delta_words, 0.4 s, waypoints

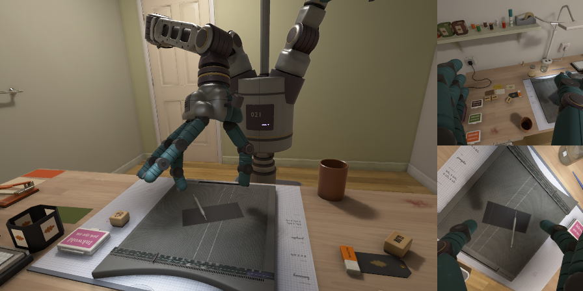R -26 251 508, -5 93 -36, -87 -22 -45, 147, tips 0 -92 232, 37 164 207, 0 83 234, -37 164 207. L 373 -172 564, -34 37 -87, -92 8 39, 202, tips 0 120 232, 37 -117 234, 0 -117 234, -37 -117 234. Camera 1120, -2 31 95, 100 5 0

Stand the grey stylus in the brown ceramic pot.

R left 11 down 9 near 4 tipaway 3 cw 3 tipright 1 close 30t500513500i500500500m500481500r500500500 L right 0 tipaway 0
